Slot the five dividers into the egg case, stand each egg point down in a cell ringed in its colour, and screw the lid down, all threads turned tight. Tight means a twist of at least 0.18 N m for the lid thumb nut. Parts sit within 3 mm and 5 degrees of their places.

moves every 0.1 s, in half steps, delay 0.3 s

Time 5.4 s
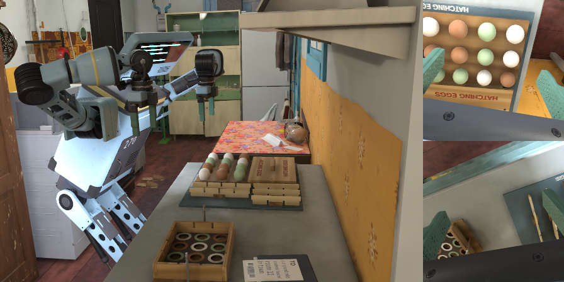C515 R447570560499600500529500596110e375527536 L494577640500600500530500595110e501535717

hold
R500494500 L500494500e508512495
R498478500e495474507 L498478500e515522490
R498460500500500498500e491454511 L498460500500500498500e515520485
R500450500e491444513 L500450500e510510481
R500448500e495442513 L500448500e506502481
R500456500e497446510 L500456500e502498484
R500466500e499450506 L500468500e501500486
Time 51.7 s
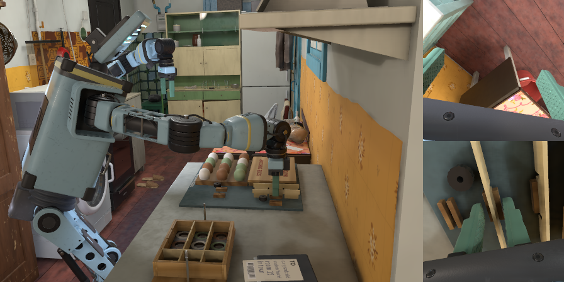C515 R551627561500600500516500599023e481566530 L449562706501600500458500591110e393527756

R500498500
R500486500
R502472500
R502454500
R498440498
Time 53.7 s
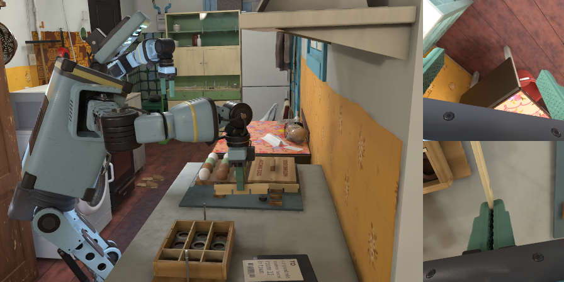C515 R518605516504600500515500599003e444554496 L449562706500600500458501591110e393527756

R437500412498500498500
R437500412
R440502415
R447520427500498500500e445506495
R460540442e460510498
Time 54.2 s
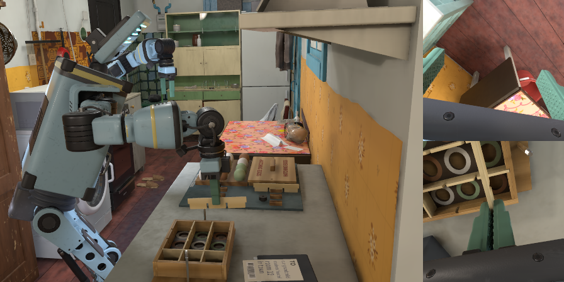C515 R501605492506600499514500599003e423552490 L449562706500600500458501591110e393527756

R479542468
R493534489
R500518498498500498500
hold
hold
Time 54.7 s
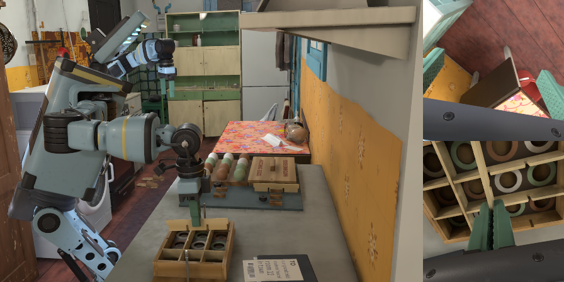C515 R490612478507600499513500599003e411552489 L449562706500600500458500591110e393527756

hold
R500508502502500500500
R500516504
R500518504502502500500
R500514502
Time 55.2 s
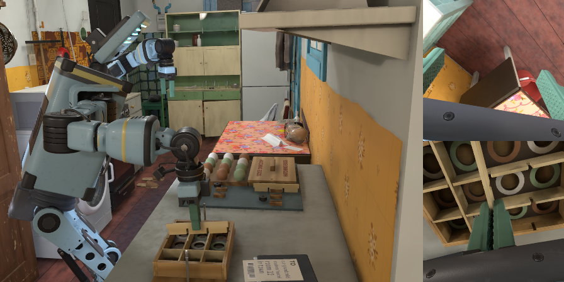C515 R490614478508600499513500599003e410552489 L449562706501600500458500591110e393527756

R496508500
R494504501
R496508500500498504500
R500514500501498510500
R500518500501500512500
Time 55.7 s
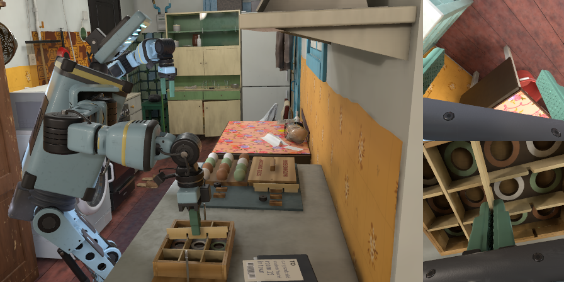C515 R489617478508600500514499599003e410552489 L449562706500600500458500591110e393527756

R500518500501500508500
R500514500500500504500
R500508500
R500504498
R500504496
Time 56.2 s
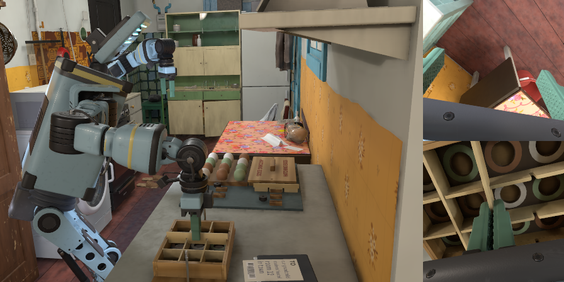C515 R489621478501600501513499599003e414552489 L450562706500600500458500591110e393527756

R499504494
R499504492
R499506492
R499504494
R499502494
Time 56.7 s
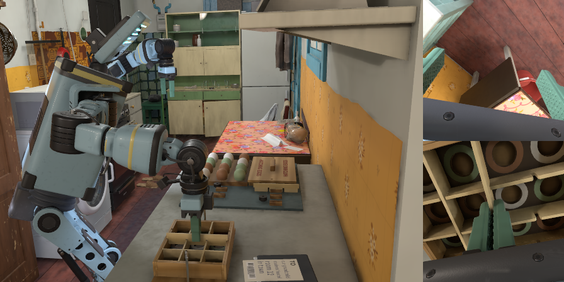C515 R489622478500600501513499599003e415552489 L449562706501600500458501591110e393527756

R499504494
R500508496
R500514498
R500516500
R500514500
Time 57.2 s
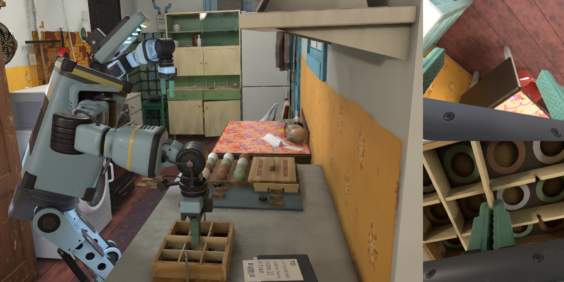C515 R489623476500600501513499599003e415553489 L449562706500600500458501591110e393527756

hold
hold
hold
R500504500500500500520
hold
hold
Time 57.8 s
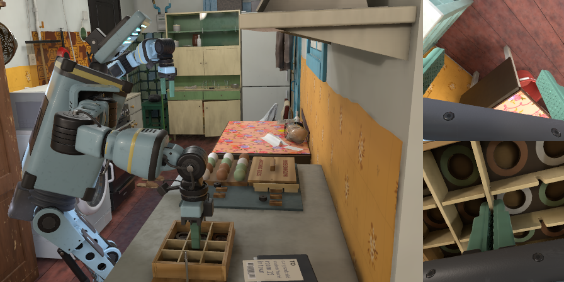C515 R489625476500600501513499599003e416553489 L449562706501600500458501591110e393527756

hold
R500492502
R500478502
R500460500e492500499
R500438500e492500499
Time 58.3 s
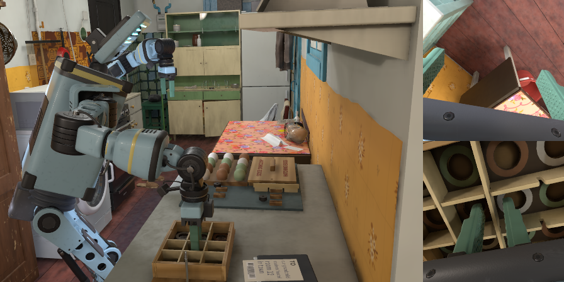C515 R489626476500600501513499599023e416553489 L449562706500600500458500591110e393527756

R510428517
R526434544
R545454566
R554480581
R557496589500502500500
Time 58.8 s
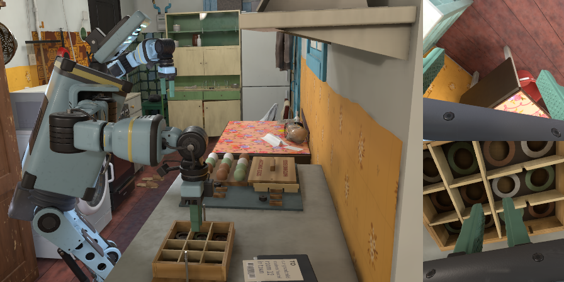C515 R491611479501600501513499599023e414552489 L449562706500600500458500591110e393527756

R557502591
R557502591
R559500591
R559500591
R559500591
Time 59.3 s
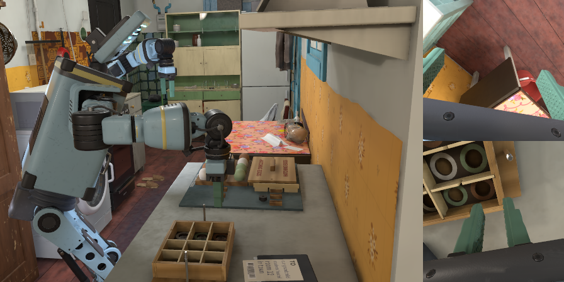C515 R505607501500600500514500599023e428552491 L449562706500600500458500591110e393527755

R557502591500502500500
R557502591
R557500591
R557500591
R557500589e570508556
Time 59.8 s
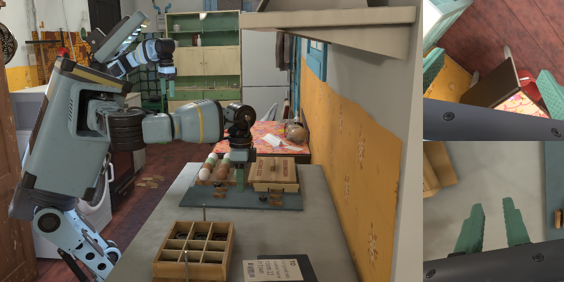C515 R522607526500600500515500599023e448554498 L449562706500600500458500591110e393527755

R557500591e568504562
R557498591e569504570
R557502591e561508574
R557502591500502498500e560504581
R555504589e554502585
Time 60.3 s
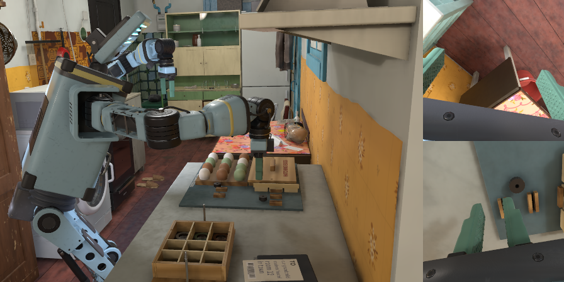C515 R538607550500600500515500599023e468557512 L449562706500600500458500591110e393527756

R548520576e544508578
R533548553e530516557
R519564528
R507550509
R500528500
